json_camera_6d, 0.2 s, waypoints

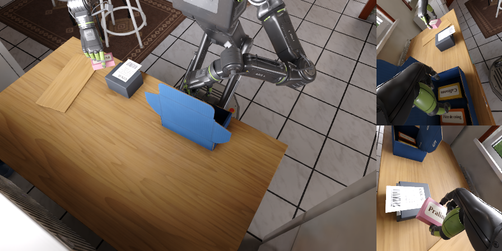R -359 -275 1076, -1 52 85, 33 81 -49, 32, tips 15 15 124, 15 79 125, 6 44 63, -10 42 56, -22 42 51. L 33 -126 965, 0 52 85, 98 19 -11, 42, tips 15 -7 124, 15 -85 126, 6 -43 74, -10 -40 66, -21 -39 59. Base. Camera 918, 0 -52 -85
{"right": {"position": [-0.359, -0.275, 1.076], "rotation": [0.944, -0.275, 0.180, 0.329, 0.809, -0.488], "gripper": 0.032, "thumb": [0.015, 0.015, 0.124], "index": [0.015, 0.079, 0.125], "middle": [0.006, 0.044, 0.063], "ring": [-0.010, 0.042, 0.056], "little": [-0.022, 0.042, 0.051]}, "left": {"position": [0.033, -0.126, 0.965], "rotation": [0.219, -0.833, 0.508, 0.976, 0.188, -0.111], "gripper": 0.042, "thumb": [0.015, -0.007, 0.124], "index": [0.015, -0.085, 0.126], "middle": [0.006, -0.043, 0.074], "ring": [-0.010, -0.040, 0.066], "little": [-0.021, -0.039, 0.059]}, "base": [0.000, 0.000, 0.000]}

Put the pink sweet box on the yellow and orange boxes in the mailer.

{"right": {"position": [-0.307, -0.281, 1.069], "rotation": [0.881, -0.403, 0.247, 0.472, 0.753, -0.458], "gripper": 0.017, "thumb": [0.015, 0.028, 0.122], "index": [0.016, 0.065, 0.124], "middle": [0.006, 0.045, 0.063], "ring": [-0.010, 0.041, 0.057], "little": [-0.021, 0.041, 0.051]}, "left": {"position": [0.033, -0.126, 0.965], "rotation": [0.218, -0.834, 0.507, 0.976, 0.191, -0.107], "gripper": 0.042, "thumb": [0.015, -0.007, 0.124], "index": [0.015, -0.085, 0.126], "middle": [0.007, -0.043, 0.073], "ring": [-0.010, -0.040, 0.066], "little": [-0.022, -0.039, 0.059]}, "base": [0.000, 0.000, 0.000]}
